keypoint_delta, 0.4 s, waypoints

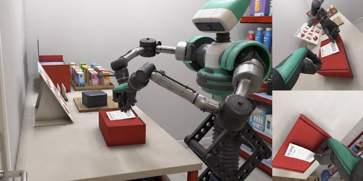R -29 389 1373, 29 50 -81, 6 84 54, 0, tips 16 42 124, 17 51 125, 6 45 63, -10 43 56, -22 42 51. L -42 343 1210, -13 98 16, 62 21 -76, 0, tips 15 -42 124, 24 -50 125, 6 -50 125, -10 -42 60, -21 -41 54. Base. Camera 1379, 0 22 98, 100 -1 0

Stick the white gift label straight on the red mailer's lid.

R504494499495500498496500498t504520491i503481491m500500500r500500500l501499501 L487510546499499500499499500t501497499i500502500m500501500r500500499l500500500 B500500500
